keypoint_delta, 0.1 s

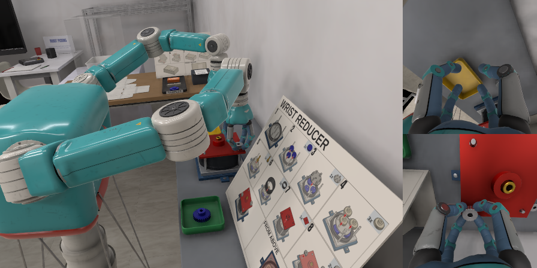R 74 415 782, 0 100 0, 60 0 80, 22, tips 0 -16 123, 17 0 123, 0 19 123, -18 0 123. L 42 399 1105, 0 100 1, 97 0 26, 44, tips 0 29 123, 28 0 123, 0 -29 124, -29 0 123. Base. Camera 510, -3 43 90, 100 8 0

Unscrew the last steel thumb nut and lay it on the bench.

R499500501497500498504500504t500497500i503500500m500503500r499500500 L500500500496500499505500501t500500500i501500500m500500500r500500500 B500500500
